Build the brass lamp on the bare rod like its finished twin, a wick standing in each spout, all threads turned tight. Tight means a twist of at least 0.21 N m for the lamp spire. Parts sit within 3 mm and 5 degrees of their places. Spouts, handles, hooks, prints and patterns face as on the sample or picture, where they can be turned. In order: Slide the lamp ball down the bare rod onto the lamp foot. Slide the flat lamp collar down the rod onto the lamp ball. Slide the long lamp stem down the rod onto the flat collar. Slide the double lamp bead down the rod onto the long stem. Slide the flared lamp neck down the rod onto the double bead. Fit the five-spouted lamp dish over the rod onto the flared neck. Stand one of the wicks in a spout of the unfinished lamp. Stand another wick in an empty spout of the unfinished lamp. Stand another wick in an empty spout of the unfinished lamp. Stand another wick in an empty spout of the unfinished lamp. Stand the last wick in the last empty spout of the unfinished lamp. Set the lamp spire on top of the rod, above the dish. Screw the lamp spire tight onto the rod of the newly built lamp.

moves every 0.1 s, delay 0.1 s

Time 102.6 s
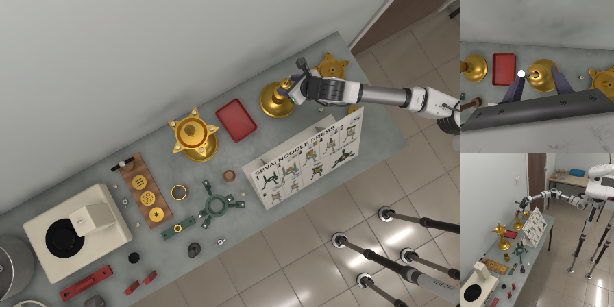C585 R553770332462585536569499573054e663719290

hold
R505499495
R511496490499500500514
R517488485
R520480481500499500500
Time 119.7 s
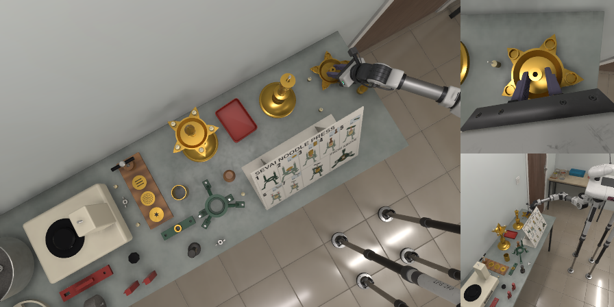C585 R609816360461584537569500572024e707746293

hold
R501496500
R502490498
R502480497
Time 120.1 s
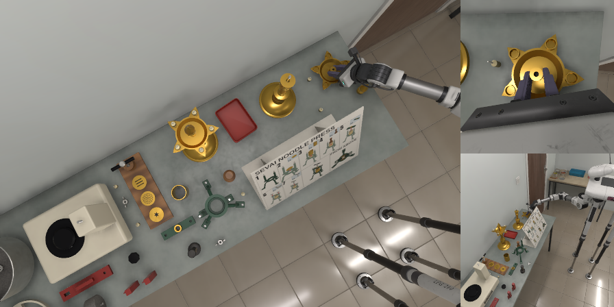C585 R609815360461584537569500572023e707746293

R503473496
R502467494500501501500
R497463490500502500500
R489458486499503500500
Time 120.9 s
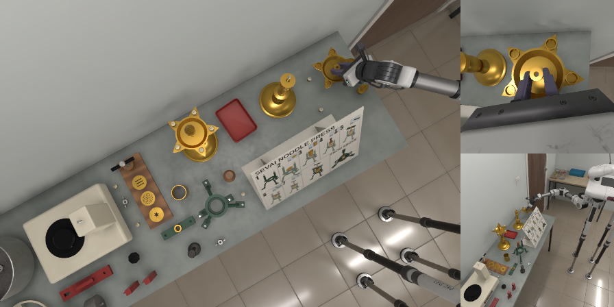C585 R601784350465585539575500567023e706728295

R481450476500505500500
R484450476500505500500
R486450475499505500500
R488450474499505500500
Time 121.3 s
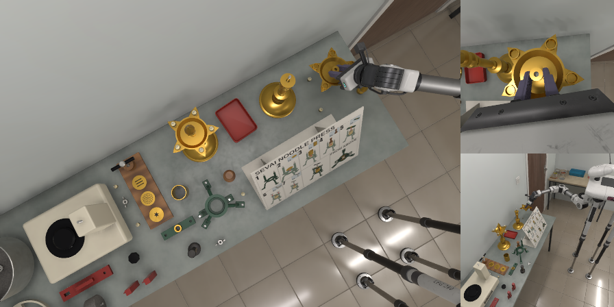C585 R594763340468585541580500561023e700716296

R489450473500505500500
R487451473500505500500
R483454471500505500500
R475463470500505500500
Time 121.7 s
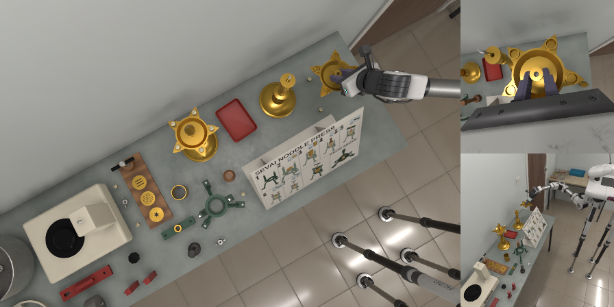C585 R588743329472585543584500554023e694704294

R465476469500505500500
R459489471501505501500
R458500474501504501500
R466506481501503501500
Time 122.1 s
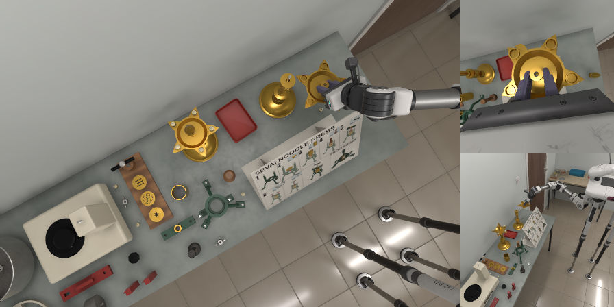C585 R574737318474585546587500549023e681700291

R475506487
R485504492
R491501495
R496500498
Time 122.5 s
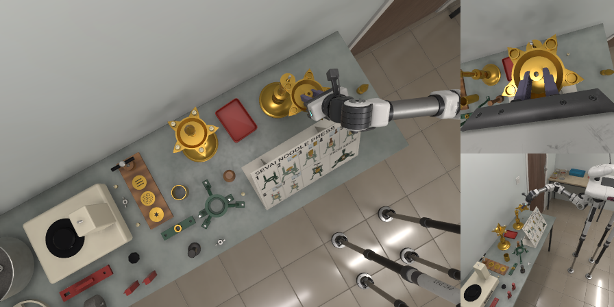C585 R564740314474584547588501547023e669700289

R498499499
hold
R500499499501501500500
hold
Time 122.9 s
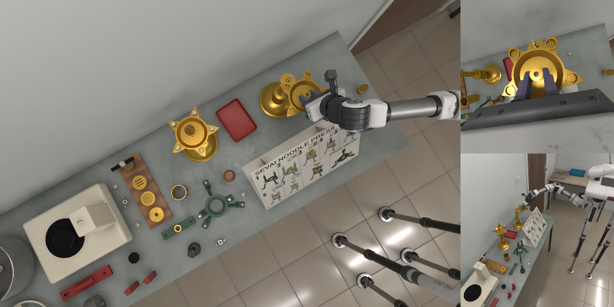C585 R564740314474584548588500547023e668700288

R501498499500500500500
R501498500
hold
hold
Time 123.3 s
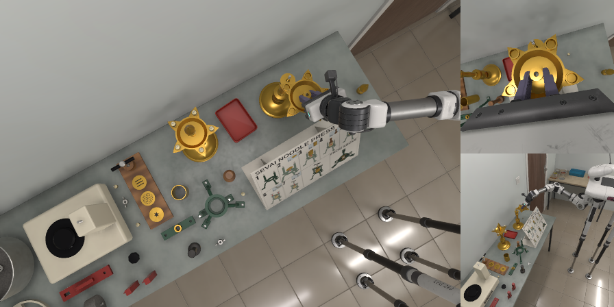C585 R564740314475584547588500547023e668700288

R497500506
R493501514
R488502522
R485502527
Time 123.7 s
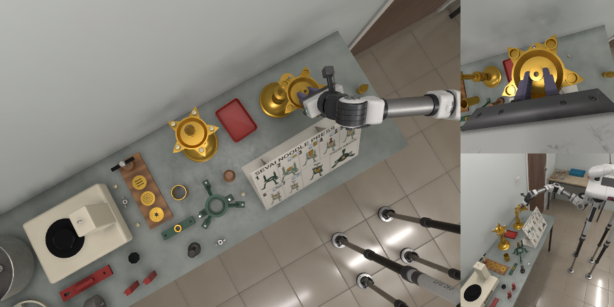C585 R562740317475584547588501547023e667701288

R484503530
R485503529
R488504523
R491505516
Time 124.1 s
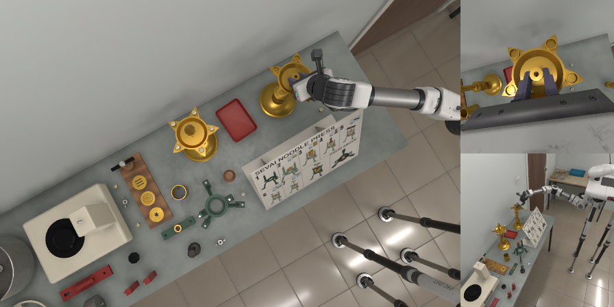C585 R555742330475585547588501547023e658705286

R496506508
R499507503501500500500
R500508500
R501511500
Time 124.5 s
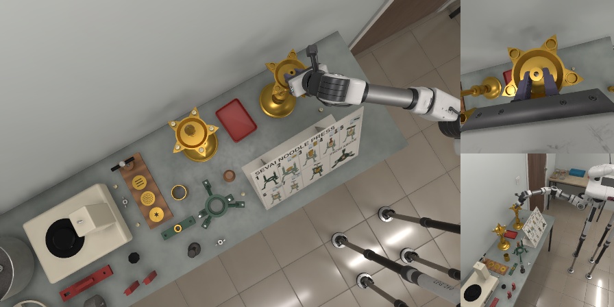C585 R554745332474584547588500547023e656707285

R501517501
R501520501
R501518501
R501513501
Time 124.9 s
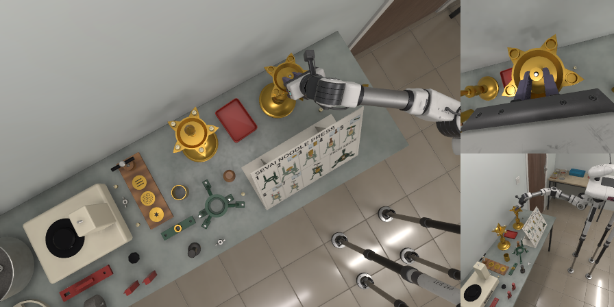C585 R554753332474584548588500547023e657710286

R501508501
R501505501
hold
hold
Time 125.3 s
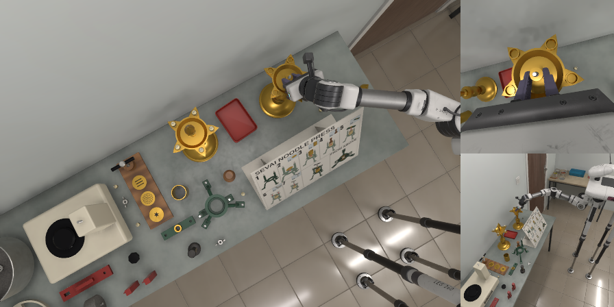C585 R554754332474584548588500547023e657711287

R500500500500500500500
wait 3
R500499500
hold
hold
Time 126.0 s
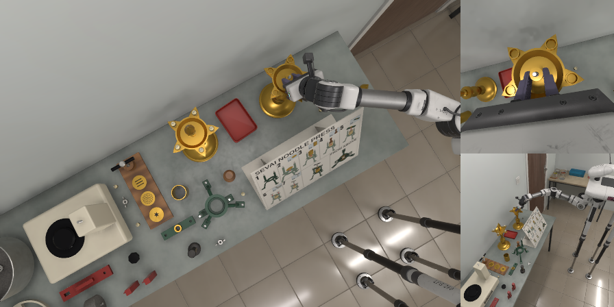C585 R554754332474584548588500547023e657711287

hold
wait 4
R500500500500500500514
hold
hold
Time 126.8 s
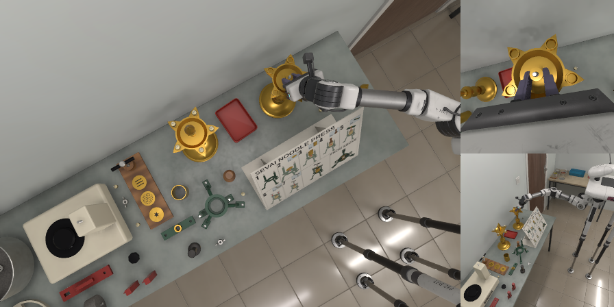C585 R554754332474584549588500547023e657711287

hold
hold
hold
R501496499499500500500
R503490498499500500488
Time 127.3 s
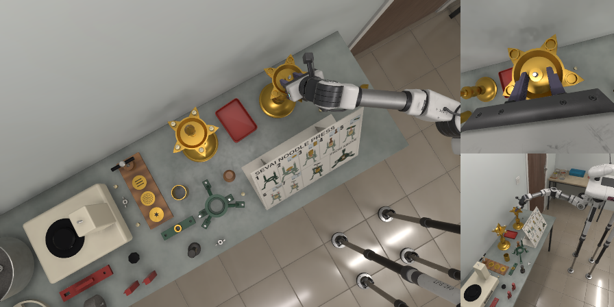C585 R554754332474584548588500547037e657711287

R505479495500501500500
R506469490501501501500
R506460483503502502500
R506458477504502502500
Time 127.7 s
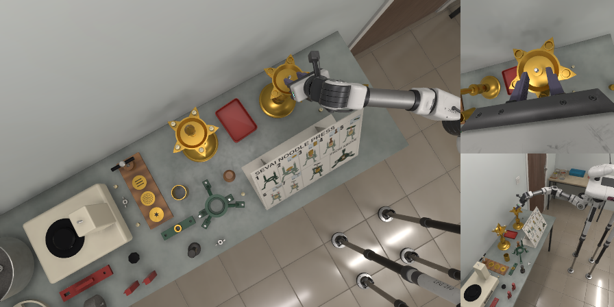C585 R556742328474583550589501546025e660704287

R499470464504502502500
R492486454503502501500
R485500447501502500500
R483506447500502500500
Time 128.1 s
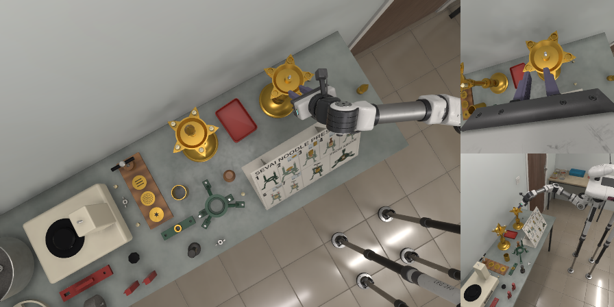C585 R553734311474580555590500543025e658698284

R483510446500502500500
R484510447
R483510447500502500500
R483510447
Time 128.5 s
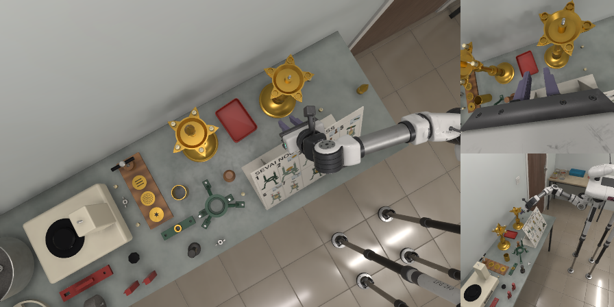C585 R546738289475579556591501540025e648697278

R483510446500502500500
R483510447
R483510447500502500500
R484510447
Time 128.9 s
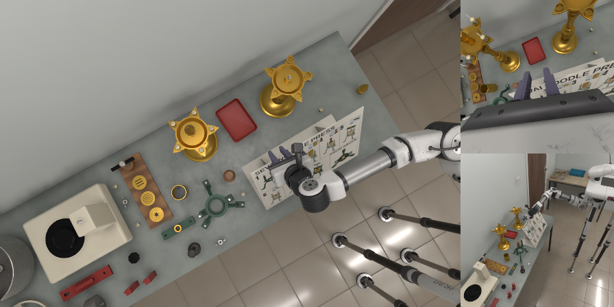C585 R538742267476579557592501538025e635699268

R484510447501502499500
R483512448
R484518450501502500500
R485526454501503501500
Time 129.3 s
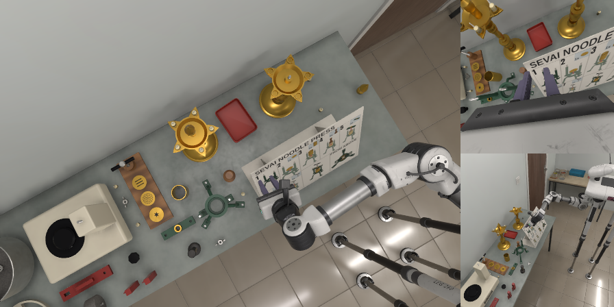C585 R530747245477578559593500536025e622702255

R486536462502504501500
R488544470502505501500
R491551479503506500500
R492554486503506501500
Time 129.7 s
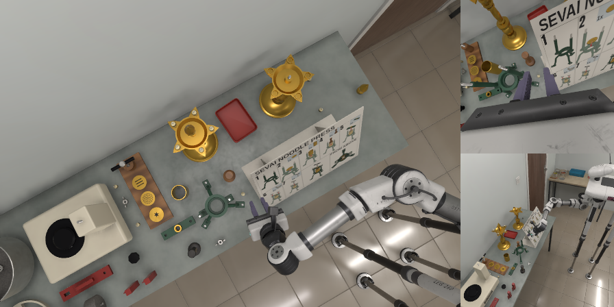C585 R525764233481575563596500529025e613712242

R493555489503505501500
R494554490503505501500
R495550490503505501500
R495544491503505501500
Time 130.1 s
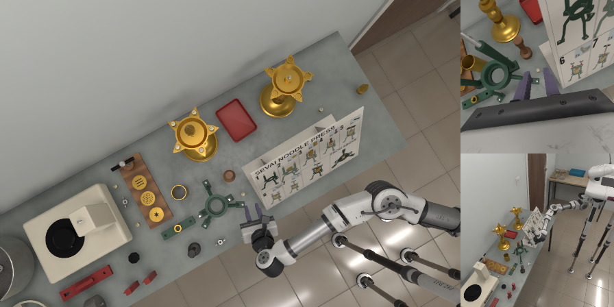C585 R522784229484572567598501522025e609722234

R496533493502503500500
R498523496502502500500
R499513498
R499508498
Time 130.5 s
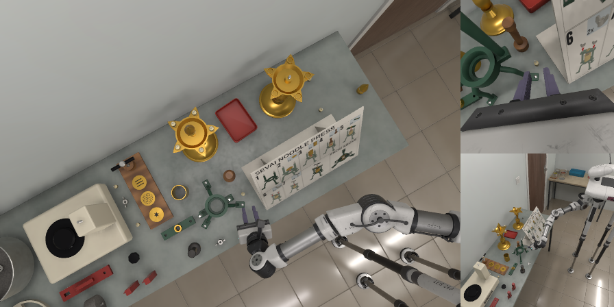C585 R521797226487570570598500518025e606733223

R499503499
hold
hold
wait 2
R498503506
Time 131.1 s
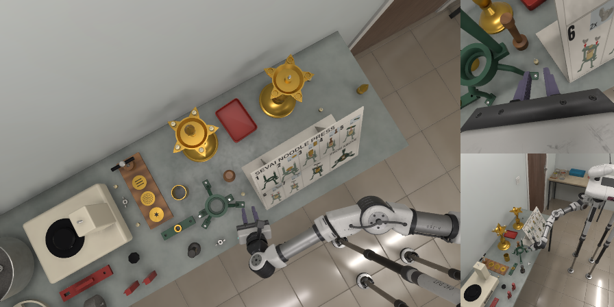C585 R520797226487570570598501518025e606733223

R496507512
R494511520501500500500
R493514523
R493516524501500500500
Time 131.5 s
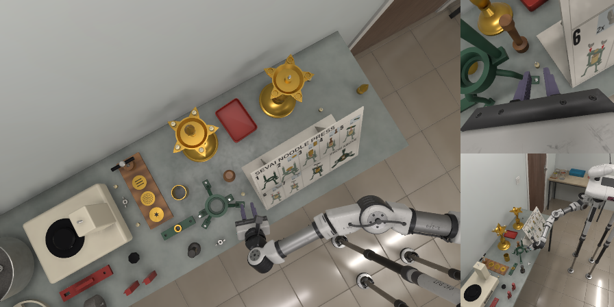C585 R519801232487570571598500518025e607736223

R494517522
R496517516
R497515511
R498514506
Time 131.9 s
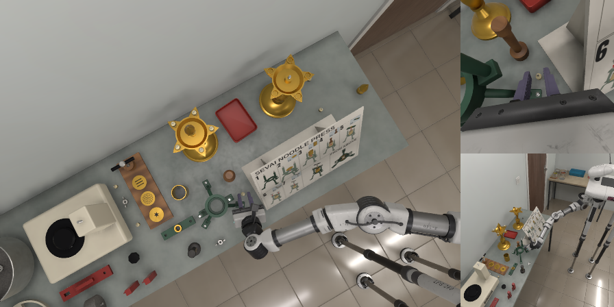C585 R517807240487569571598500518025e607741222

R499513504
R500510502
R500506502
R500503501
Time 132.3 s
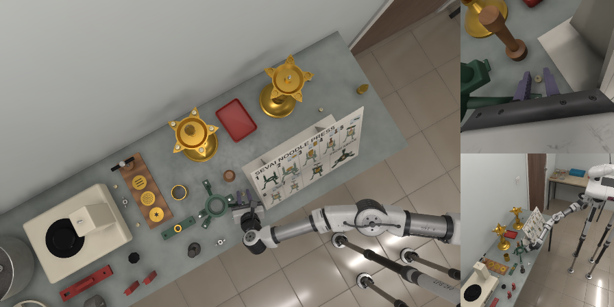C585 R516812241487569571598500518025e607744220

hold
hold
hold
R499500499
R499500498501500500484
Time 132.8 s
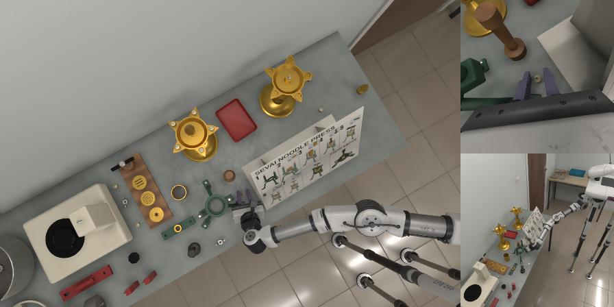C585 R516813242487569571598500518025e607744220

hold
hold
hold
hold
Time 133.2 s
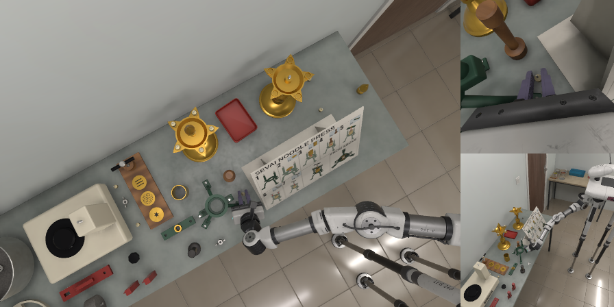C585 R516813241487569571598500518013e607744219

hold
R500498499500500500496
R500492498
R501485496
R502479494
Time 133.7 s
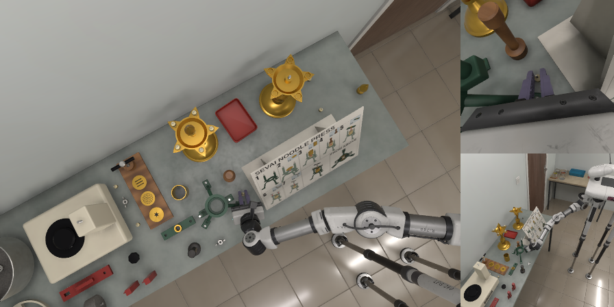C585 R516810240487569571598500518012e607742220

R503475491
R504472484499500500500
R505471478
R506467477500499500500
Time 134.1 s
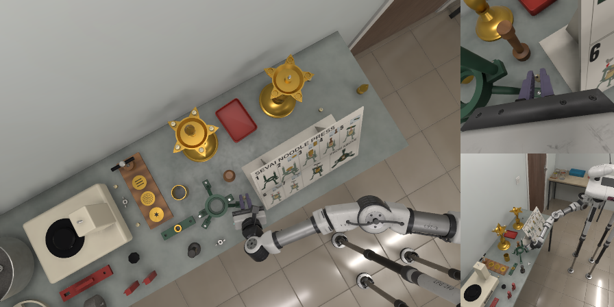C585 R517800235486569571598501518012e607735224

R508462480
R512455491500498500500
R515450503499497500500
R516447511499497500500
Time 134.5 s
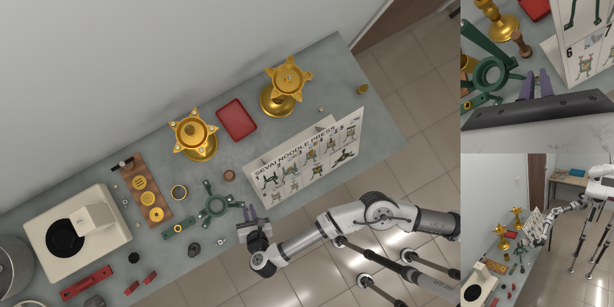C585 R521784229484569571598501521012e608723232

R516447514500497500500
R516447514500496500500
R516448515500496500500
R517449519500496500500
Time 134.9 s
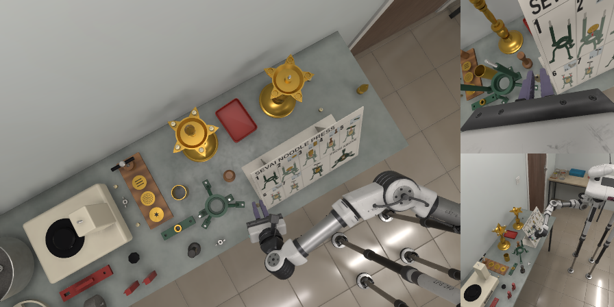C585 R528765234481569570597501525012e613712242

R516452524500496500500
R515459533499495500500
R513467542499494500500
R511478549500493500500
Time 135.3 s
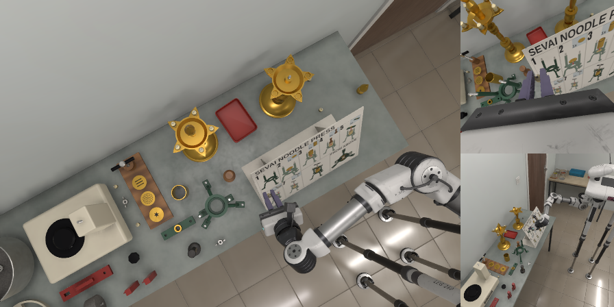C585 R536744246476570567595501532012e626697258

R509486553500493500500
R507491555500493500500
R507493555499493500500
R507493555499493500500
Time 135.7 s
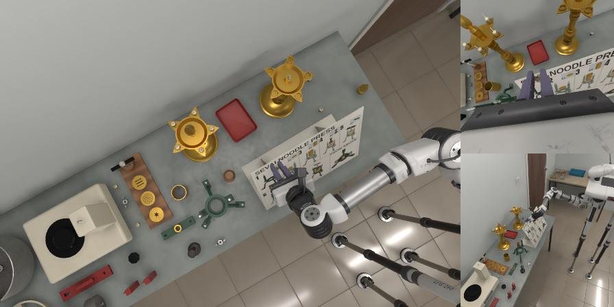C585 R540738267470571564591500542012e640695271

R507493556500493500500
R507493556500493500500
R507494555500493500500
R507494555500493500500
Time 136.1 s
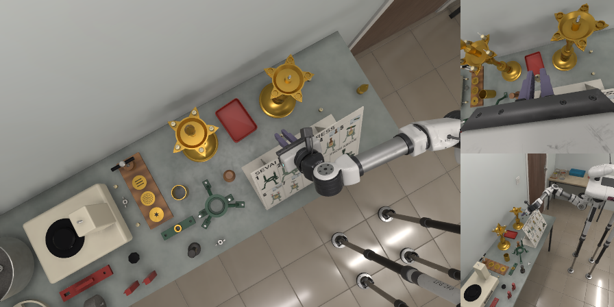C585 R544736290464572560586500551012e653695280

R507494555500493500500
R506497556500492501500
R505502555501491502500
R503509550502490502500
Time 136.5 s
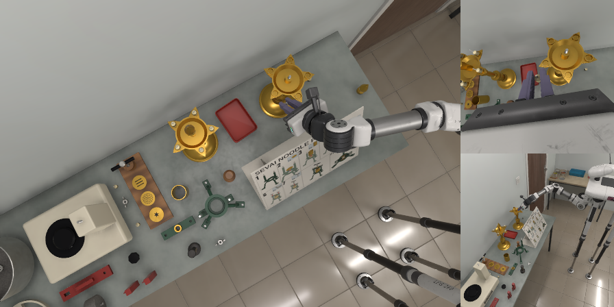C585 R546734310459572556581500559012e660698284

R502512542503490502500
R500512530502492502500
R500509521502494502500
R499505511501496502500
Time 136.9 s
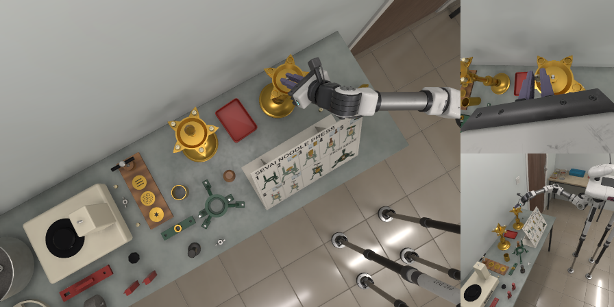C585 R548739329450570551571501570012e667706289

R500503507501498501500
hold
hold
hold
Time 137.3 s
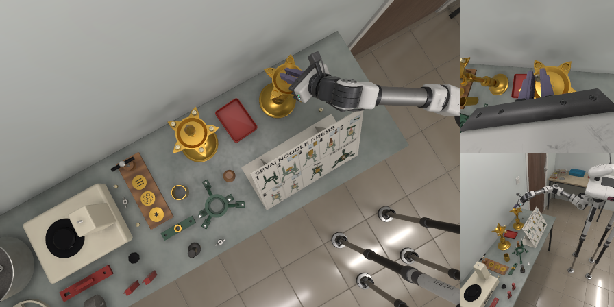C585 R548740331447569550569500572012e667707290

hold
hold
R495503504
R490507509
R485512514
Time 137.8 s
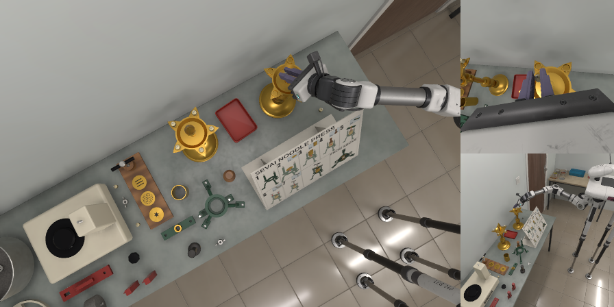C585 R546741333447569550569501572012e665708289

R481514517
R483516516
R486516513
R493514508
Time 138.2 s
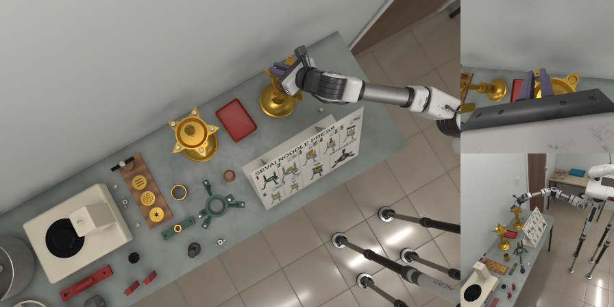C585 R540746339447569550569501572012e658712287

R497512503
R500509501
R500506500
R500505500
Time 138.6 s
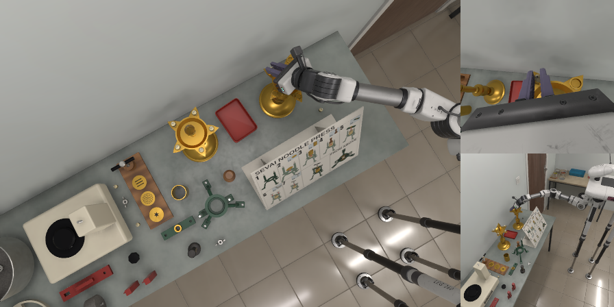C585 R538750340447568550569501572012e656715287

R500505500
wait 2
R500503500
R500502500
R500501500
R500500500
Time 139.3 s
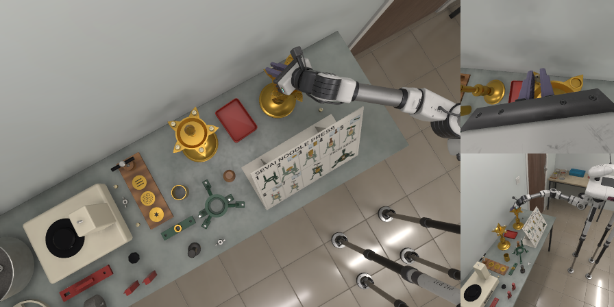C585 R538750340447568550569500572012e656715287

R499500499
hold
R499502499
R499503500
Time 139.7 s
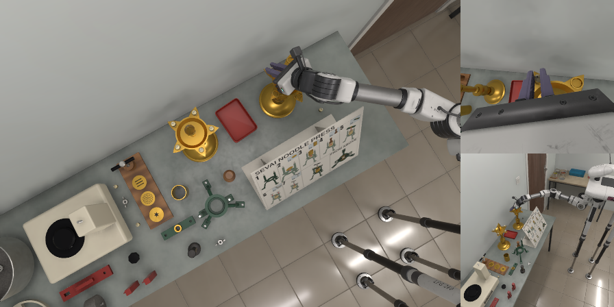C585 R538750340447569550569501572012e656715287

R499504500
R500503500
hold
hold
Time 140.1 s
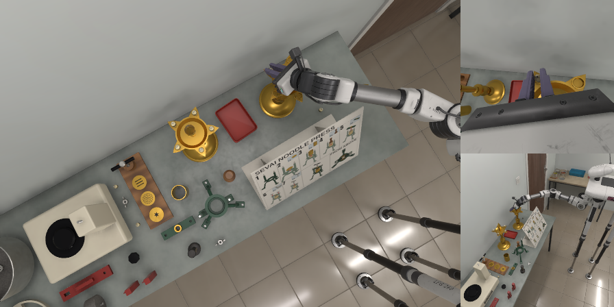C585 R538751340447568550569501572012e655715287

hold
hold
R500500500500500500515
hold
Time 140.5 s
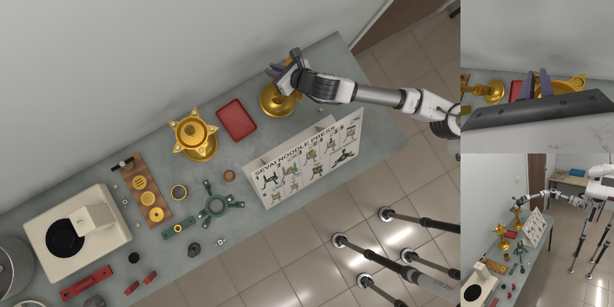C585 R538751340447569550569501572012e656715287

hold
hold
hold
hold
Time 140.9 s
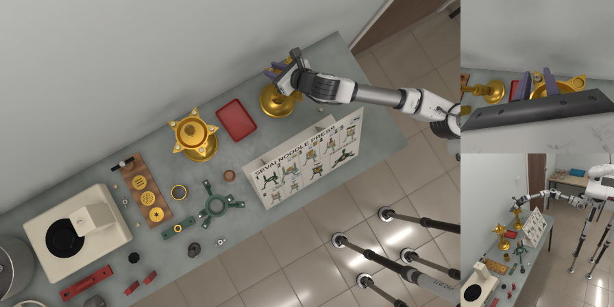C585 R538751340447569550569501572027e656715287

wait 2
R501492499
R504483497500500500504
R508474493499500499500
R513469490
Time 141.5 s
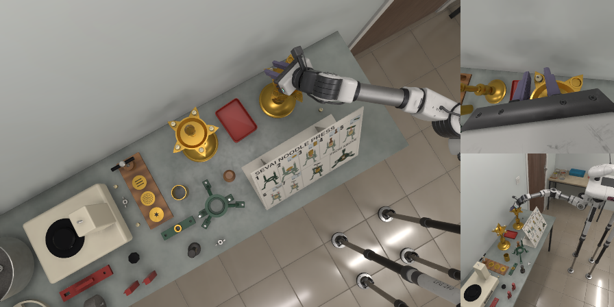C585 R539746338447569550569501572030e657712287

R523465490499499499500
R533468495499499499500
R542482510499500499500
R546498523
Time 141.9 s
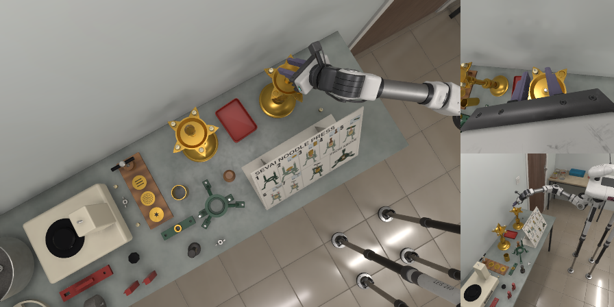C585 R552734337448570549569501572031e670705290

R547508532
R547511533500501499500
R546514532
R543520529499500499500
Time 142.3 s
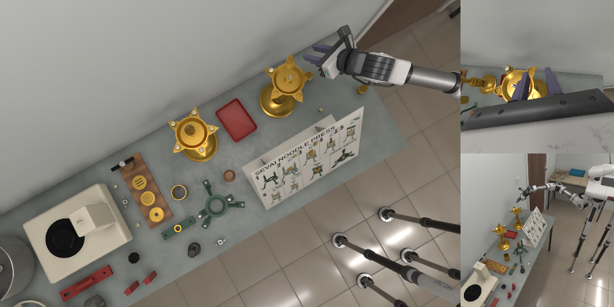C585 R572738349449571549570500572031e687707294

R537532523498498498500
R529544515497497497500
R518553505497496496500
R510557499497496496500
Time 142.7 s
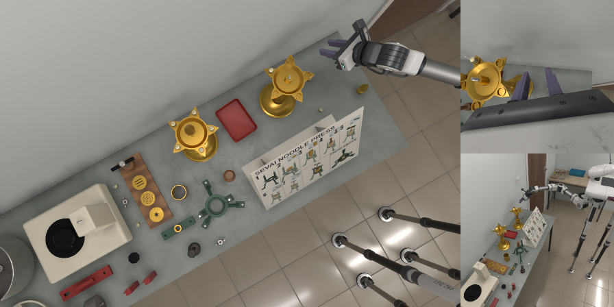C585 R584755355450575544567500574031e697716296

R505558495497496496500
R504558494497496496500
R504558494497496496500
R504557494497496495500
